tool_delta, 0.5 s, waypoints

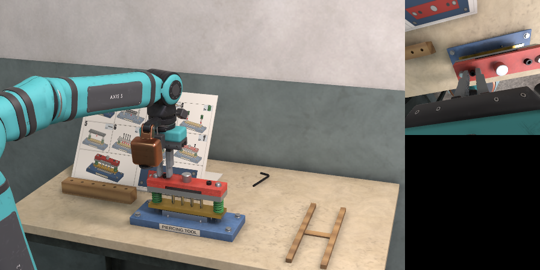R -106 637 1454, 0 100 0, 94 0 -34, 15. Camera 776, 0 35 94, 100 1 0

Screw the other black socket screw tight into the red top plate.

R501500493500500424501
